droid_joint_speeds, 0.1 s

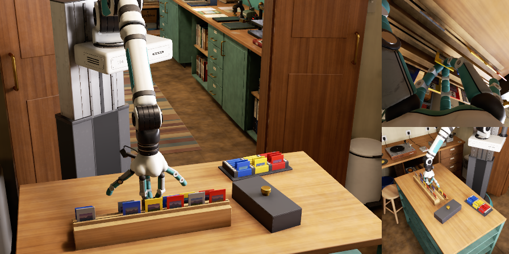R joints 30 65 74 0 41 -72, 612 -313 87, 0 0 -100, 74 67 0, 149, tips 0 -119 127, 7 -2 145, 69 95 129, -6 10 147, -11 -4 147. Torso joints 860. Base. Camera 1633 -1193 858, -65 66 -38, 72 70 0

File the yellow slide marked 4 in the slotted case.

[0.00, 0.00, 0.00, 0.00, 0.00, 0.00, 0.08, 0.000, 0.000, 0.000, 0.000, 0.000, 0.000, 0.000, 0.000, 0.000, 0.000, 0.000, 0.000, 0.000, 0.000, 0.000, 0.000, 0.000, 0.000, 0.00]
